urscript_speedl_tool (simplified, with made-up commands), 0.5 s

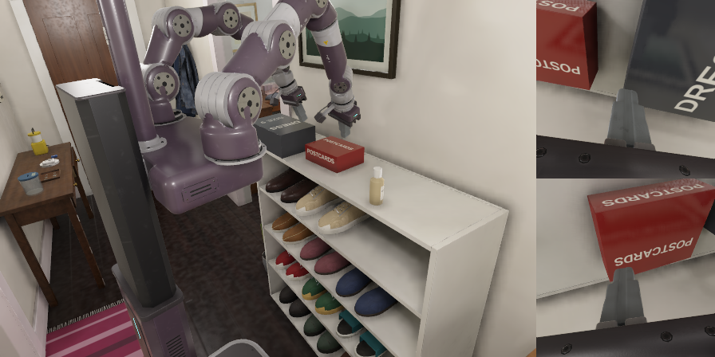R 225 393 1103, 15 88 44, -62 -27 74, 0. L 100 387 1302, 36 92 14, -50 6 86, 0. Camera 527, -4 44 90, 100 9 0

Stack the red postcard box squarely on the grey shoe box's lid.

right: speedl(in_tool([0.001, -0.074, -0.013, -0.06, 0.14, 0.06]), a=5)
right: rq_move(255)
left: speedl(in_tool([-0.002, -0.060, 0.014, -0.03, 0.06, -0.02]), a=5)
left: rq_move(255)
